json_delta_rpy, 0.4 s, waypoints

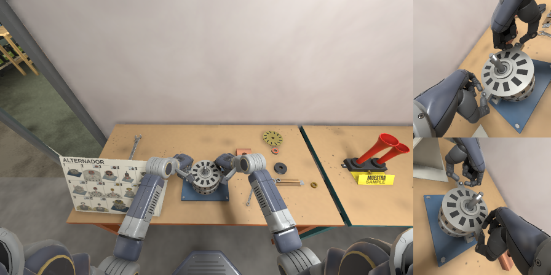R 477 -72 121, 0 -1 -100, 77 63 -1, 7, tips 16 31 107, 18 62 108, 7 43 69, -10 41 60, -22 41 54. L 478 94 121, -1 0 -100, -90 44 1, 6, tips 18 -31 106, 18 -62 108, 7 -43 68, -10 -41 60, -22 -41 54. Base. Head 0 50. Camera 109 1 811, 64 0 -77, 0 -100 0

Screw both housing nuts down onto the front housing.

{"right": {"position": {"x": 2.0, "y": 1.3, "z": -0.7}, "rotation": {"roll": 0.6, "pitch": 0.5, "yaw": 40.8}, "thumb": {"thumb_x": 0.9, "thumb_y": 0.3, "thumb_z": 0.1}, "index": {"index_x": -0.2, "index_y": 0.3, "index_z": 0.0}, "middle": {"middle_x": 0.0, "middle_y": 0.1, "middle_z": 4.6}, "ring": {"ring_x": 0.0, "ring_y": 0.0, "ring_z": 3.3}, "little": {"little_x": 0.9, "little_y": -2.0, "little_z": 4.7}}, "left": {"position": {"x": 0.1, "y": -0.5, "z": -0.8}, "rotation": {"roll": 0.2, "pitch": -0.5, "yaw": 40.4}, "thumb": {"thumb_x": 0.0, "thumb_y": -0.1, "thumb_z": 0.0}, "index": {"index_x": -0.1, "index_y": 0.5, "index_z": 0.0}, "middle": {"middle_x": -0.3, "middle_y": -0.7, "middle_z": 5.7}, "ring": {"ring_x": 0.1, "ring_y": 0.6, "ring_z": 5.5}, "little": {"little_x": 0.7, "little_y": 1.2, "little_z": 5.0}}, "base": {"forward": -0.1, "left": 0.0, "turn_left": 0.0}}
